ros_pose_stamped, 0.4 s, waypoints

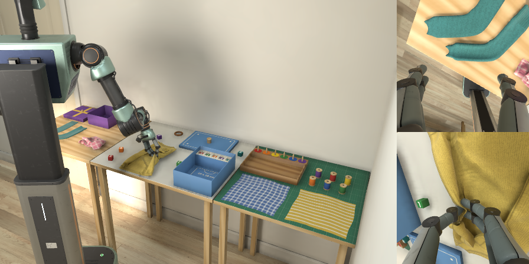R 276 -447 838, -21 -33 -92, 48 79 -39, 0, tips 0 -6 146, 12 4 148, -12 6 147. L 544 237 946, 0 0 -100, 0 -100 0, 126, tips 0 75 145, 12 -74 147, -12 -74 147. Base. Camera -1449 -622 1819, 90 -3 -44, -3 -100 0
right_pose: {position: {x: 0.2761, y: -0.4472, z: 0.8384}, orientation: {x: -0.267, y: -0.943, z: 0.189, w: 0.058}}
right_gripper: {position: 0.0000}
right_thumb: {thumb_x: 0.0000, thumb_y: -0.0065, thumb_z: 0.1464}
right_index: {index_x: 0.0115, index_y: 0.0038, index_z: 0.1476}
right_middle: {middle_x: -0.0115, middle_y: 0.0056, middle_z: 0.1472}
left_pose: {position: {x: 0.5444, y: 0.2374, z: 0.9461}, orientation: {x: -1.000, y: 0.000, z: 0.001, w: 0.001}}
left_gripper: {position: 0.1261}
left_thumb: {thumb_x: 0.0000, thumb_y: 0.0751, thumb_z: 0.1454}
left_index: {index_x: 0.0115, index_y: -0.0741, index_z: 0.1465}
left_middle: {middle_x: -0.0115, middle_y: -0.0741, middle_z: 0.1465}
base: {forward: 0.0000, left: 0.0000, turn_left: 0.000}

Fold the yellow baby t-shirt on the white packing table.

right_pose: {position: {x: 0.2814, y: -0.4383, z: 0.8293}, orientation: {x: -0.266, y: -0.933, z: 0.233, w: 0.072}}
right_thumb: {thumb_x: 0.0000, thumb_y: 0.0200, thumb_z: 0.1306}
right_index: {index_x: 0.0115, index_y: -0.0179, index_z: 0.1357}
right_middle: {middle_x: -0.0115, middle_y: -0.0142, middle_z: 0.1366}
left_pose: {position: {x: 0.5444, y: 0.2375, z: 0.9460}, orientation: {x: -1.000, y: 0.000, z: 0.001, w: 0.001}}
base: {forward: -0.0003, left: -0.0005, turn_left: 0.000}
